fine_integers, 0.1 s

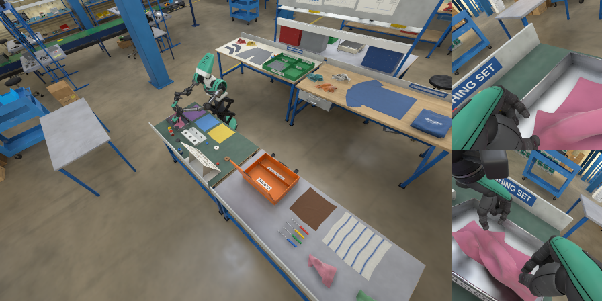R 597 -114 104, 5 18 -98, 100 4 5, 0, tips 16 45 124, 16 56 127, 6 45 63, -10 43 56, -22 42 51. L 707 9 58, -6 -17 -98, -93 36 -1, 18, tips 15 -24 124, 15 -70 125, 6 -43 74, -10 -40 66, -22 -39 59. Base. Camera 1342 1902 1656, -36 -52 -78, -72 68 -12
59661,-11352,10441,-21054,-21950,-2437,0,1553,4456,12384,1579,5639,12679,615,4489,6281,-1006,4276,5571,-2177,4179,5089,70691,869,5784,16930,-24713,1560,1805,1474,-2364,12444,1500,-7006,12511,608,-4333,7422,-985,-3985,6597,-2157,-3888,5942,0,0,0

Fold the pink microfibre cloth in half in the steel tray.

59669,-11361,10441,-21050,-21951,-2440,0,2119,8427,9848,2570,1023,9715,615,4488,6266,-1020,4300,5533,-2114,4097,5121,70978,-184,5210,17395,-24545,1365,1697,1470,-2431,12446,1492,-6941,12508,601,-4342,7376,-989,-3976,6598,-2106,-3881,5916,-3,2,0
